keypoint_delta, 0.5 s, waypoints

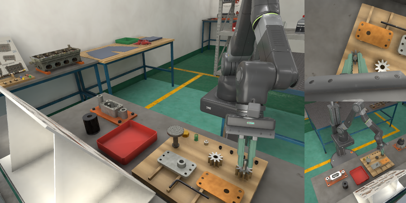R 216 397 385, -12 90 -41, -96 0 29, 11. Base. Camera 465, -3 46 89, 100 7 0

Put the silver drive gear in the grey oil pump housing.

R498461503494500501504500499 B500500500
